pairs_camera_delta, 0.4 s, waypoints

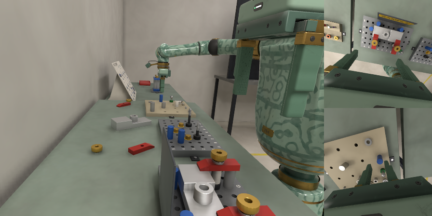R -1 -106 1169, -5 97 25, -10 -25 96, 36. L 134 -18 273, -5 96 26, -10 -27 96, 110. Base. Camera 269, 6 -97 -25

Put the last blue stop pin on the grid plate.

R: position x=-2 y=+8 z=+8 rotation rx=+0.6 ry=-0.1 rz=+0.2 | L: position x=+0 y=+0 z=+0 | base forward=+0 left=+0 turn_left=+0.0
